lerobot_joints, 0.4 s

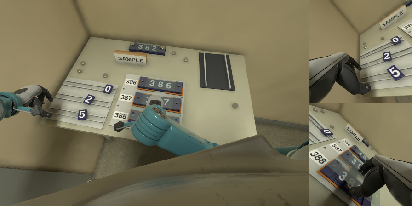R joints 13 5 -55 127 -34 -115 62, 338 -67 65, 0 -1 -100, 91 -42 1, 49, tips 15 14 124, 21 78 125, 4 78 125. L joints 13 32 -5 126 24 -88 22, 454 293 97, 0 0 -100, -100 -1 0, 32, tips 15 -14 124, 15 -79 125, 7 -43 74. Torso joints 299. Base. Camera 134 -16 555, 46 -12 -88, -25 -97 0
{"right_j1.pos": 12.6, "right_j2.pos": 4.5, "right_j3.pos": -54.6, "right_j4.pos": 127.4, "right_j5.pos": -33.5, "right_j6.pos": -115.2, "right_j7.pos": 61.7, "right_grip.pos": 51, "right_thumb_x.pos": 15.4, "right_thumb_y.pos": 14.1, "right_thumb_z.pos": 124.3, "right_index_x.pos": 20.6, "right_index_y.pos": 78.0, "right_index_z.pos": 125.4, "right_middle_x.pos": 3.8, "right_middle_y.pos": 78.5, "right_middle_z.pos": 124.9, "left_j1.pos": 12.5, "left_j2.pos": 32.2, "left_j3.pos": -4.8, "left_j4.pos": 125.8, "left_j5.pos": 23.8, "left_j6.pos": -87.7, "left_j7.pos": 22.0, "left_grip.pos": 33, "left_thumb_x.pos": 14.9, "left_thumb_y.pos": -14.2, "left_thumb_z.pos": 124.0, "left_index_x.pos": 15.3, "left_index_y.pos": -79.1, "left_index_z.pos": 125.1, "left_middle_x.pos": 6.6, "left_middle_y.pos": -43.4, "left_middle_z.pos": 73.9, "t1.pos": 299.0, "forward.pos": 0.0, "left.pos": 0.0, "turn_left.pos": 0.0}

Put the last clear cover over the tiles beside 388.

{"right_j1.pos": 10.6, "right_j2.pos": 4.2, "right_j3.pos": -54.2, "right_j4.pos": 125.7, "right_j5.pos": -34.6, "right_j6.pos": -112.2, "right_j7.pos": 62.2, "right_grip.pos": 36, "right_thumb_x.pos": 16.1, "right_thumb_y.pos": 27.7, "right_thumb_z.pos": 122.6, "right_index_x.pos": 20.8, "right_index_y.pos": 69.0, "right_index_z.pos": 124.2, "right_middle_x.pos": 4.0, "right_middle_y.pos": 73.2, "right_middle_z.pos": 123.8, "left_j1.pos": 12.4, "left_j2.pos": 32.2, "left_j3.pos": -4.7, "left_j4.pos": 125.8, "left_j5.pos": 23.8, "left_j6.pos": -87.6, "left_j7.pos": 21.9, "left_grip.pos": 34, "left_thumb_x.pos": 15.0, "left_thumb_y.pos": -14.2, "left_thumb_z.pos": 124.0, "left_index_x.pos": 15.3, "left_index_y.pos": -79.0, "left_index_z.pos": 125.1, "left_middle_x.pos": 6.6, "left_middle_y.pos": -43.5, "left_middle_z.pos": 74.0, "t1.pos": 299.3, "forward.pos": -0.2, "left.pos": -0.1, "turn_left.pos": 0.0}
